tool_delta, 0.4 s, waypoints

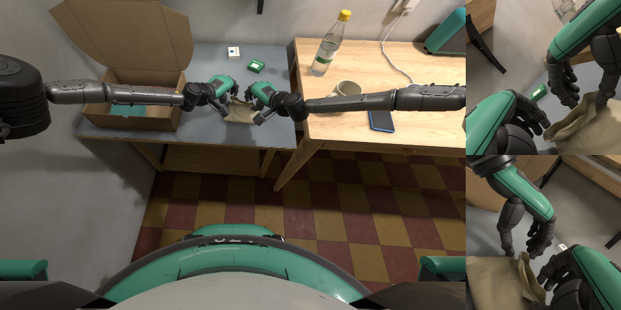R 69 501 472, -21 91 35, -46 -41 79, 22, tips 15 28 124, 21 65 125, 4 64 125, -12 64 121, -27 67 110. L -7 499 501, 23 91 34, -54 41 -74, 25, tips 15 -27 125, 21 -67 125, 4 -66 125, -12 -66 122, -27 -68 109. Base. Head 0 55. Camera 542, 0 89 45, 100 0 0

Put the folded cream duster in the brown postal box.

R493508502500500500486t501512498i500497500m500498499r500497500l500496500 L496493500500500500497t500499500i500501500m500500500r500499500l500499500 B500500500
